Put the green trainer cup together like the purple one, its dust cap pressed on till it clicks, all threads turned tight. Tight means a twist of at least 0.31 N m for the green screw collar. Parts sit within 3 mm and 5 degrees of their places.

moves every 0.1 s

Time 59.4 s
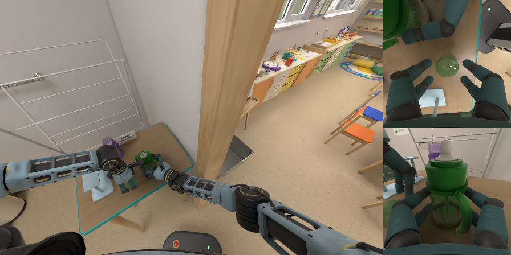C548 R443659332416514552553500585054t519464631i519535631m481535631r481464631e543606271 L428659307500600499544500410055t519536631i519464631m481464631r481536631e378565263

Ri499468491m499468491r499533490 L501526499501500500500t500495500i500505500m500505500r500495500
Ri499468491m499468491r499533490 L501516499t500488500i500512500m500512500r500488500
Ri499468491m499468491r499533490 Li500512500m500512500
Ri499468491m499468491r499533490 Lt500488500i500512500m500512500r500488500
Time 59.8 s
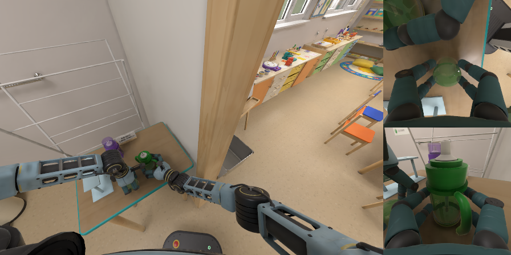C548 R443659332416514552553500585054t519464631i519535631m481535631r481464631e543606271 L428665307500600500544500410036t519526631i519473631m481473631r481527631e379568265

Ri499468491m499468491r499533490 Lt500498500i500505499m500505499r500495499
Ri499468491m499468491r499533490 Lt500488496i500520493m500521493r500479493
Ri499468491m499468491r499533490 Lt500478491i500535483m500536483r500465484
Ri499468491m499468491r499533490 Lt500474488i500539479m500540478r500461479
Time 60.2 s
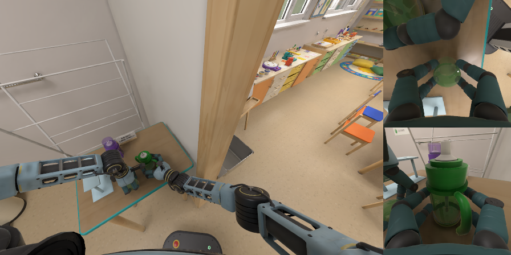C548 R443659332416514552553500585054t519464631i519535631m481535631r481464631e543606271 L428665307500600500544500410029t519523630i519477630m481476630r481523630e380568265

Ri499468491m499468491r499533490 Lt500476489m500539479
Ri499468491m499468491r499533490 Li500536481r500463480
Ri499468491m499468491r499533490 Lt499480492i500533483m500535482r500466483
Ri499468491m499468491r499533490 Lt499486496i500525490m500527489r500475490
Ri499468490m499468491r499533490 Li500524490
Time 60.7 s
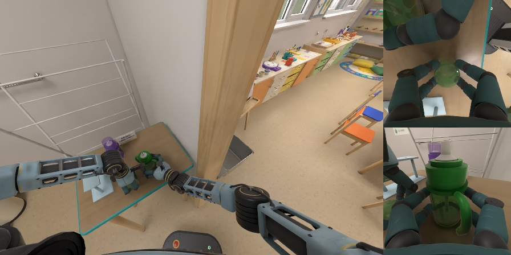C548 R443659332416514552553500585054t519464631i519535631m481535631r481464631e543606271 L428665307500600500544500410027t519522629i519478630m481477630r481522630e380568265

hold
Lm500526489
L501495499
L501487499
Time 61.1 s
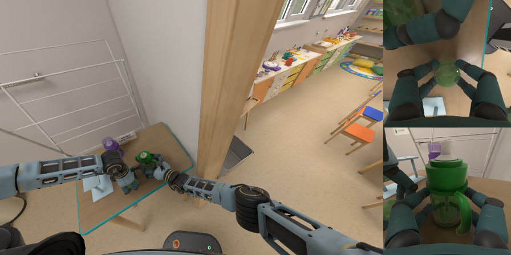C548 R443659332416514552553500585054t519464631i519535631m481535631r481464631e543606271 L428665307500600500544500410028t519522629i519478630m481477630r481523630e379567265

L501473500
L503455502
L506440509t500483494i500526489m500528488r500472488
L511433519t500481493i500530486m500532485r500468485
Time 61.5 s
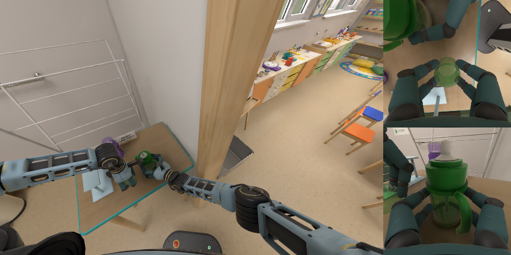C548 R443659332416514552553500585054t519464631i519535631m481535631r481464631e543606271 L428652309500600501544501410028t519522629i519478630m481477630r481523630e378563262

L517432529t499478491i500533483m500536482r500465482
L521434536t499477490i500535481m500537480r500463480
L524437540
L524440541
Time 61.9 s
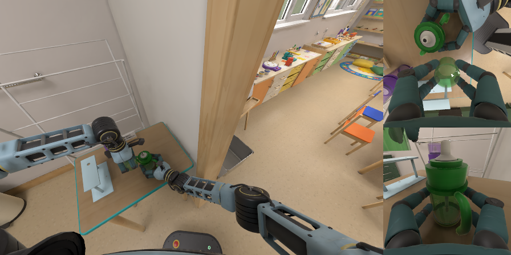C548 R443659332416514552553500585054t519464631i519535631m481535631r481464631e543606271 L434631320500600500544500410026t519521629i519479630m481477630r481522630e379561268

L522451537e518493535
L519471531
L514497523
L509526514t499483494i500528487m500531485r500470486
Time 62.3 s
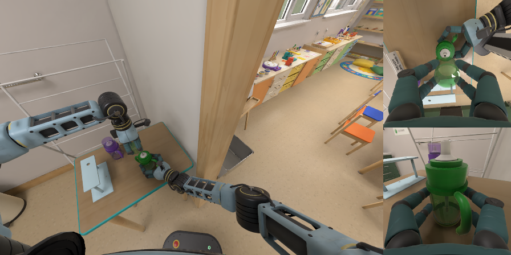C548 R443658332416514552553500585054t519464631i519535631m481535631r481464631e543606271 L440619331500600500544500410026t519521629i519479630m481477630r481522630e385559278

L505541506t499486496i500524490m500526489r500475489
L502541501t500483494i500528488m500530486r500471486
L501531499t500480492i500531485m500534483r500467483
Lt500477490i500535482m500537480r500464480
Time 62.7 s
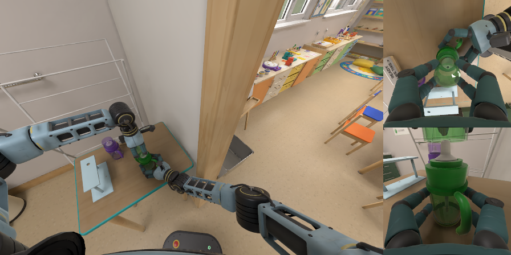C548 R443659332416514552553500585054t519464631i519535631m481535631r481464631e543606271 L441632333500600500544500410027t519522629i519478630m481477630r481523630e387563280

hold
Ri499468491m499468491r499533490 L501501499r500463480
Ri499468491m499468491r499533490 Lt498479492i501533484m501535482r501465482
Ri499468491m499468491r499533490 Lt498485495i501525489m501527488r501473488
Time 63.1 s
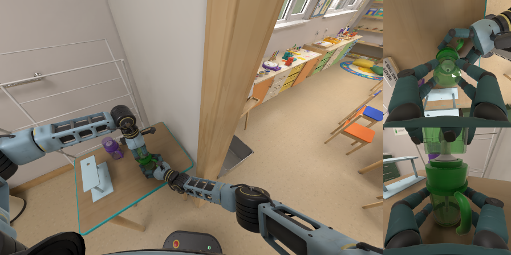C548 R443659332416514552553500585054t519464631i519535631m481535631r481464631e543606271 L441634333500600500544500410028t520522629i519478630m481476630r481524630e387564280

Ri499468490m499468491r499533490 Li501525490r501473489
Ri499468490m499468491r499533490 L502501499i501525489m501528488r501472488
Ri499468490m499468491r499533490 L503503499i501525489m501528488r501472488
Ri499468491m499468491r499533490 L503505499
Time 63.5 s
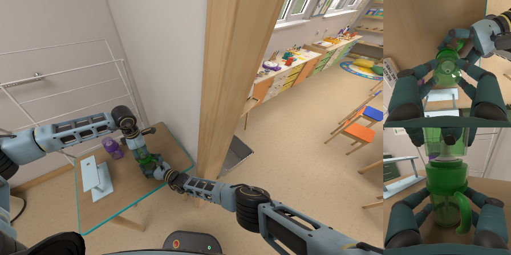C548 R443659332416514552553500585054t519464631i519535631m481535631r481464631e543606271 L441634333500600500544500410029t520523630i519477630m481476630r481524630e387564280

Ri499468491m499468491r499533490 L502505499
Ri499468490m499468491r499533490 L501506498
Ri499468490m499468491r499533490 L501506498
Ri499468490m499468491r499533490 L501506498t499483494i501528488m501531486r501470487
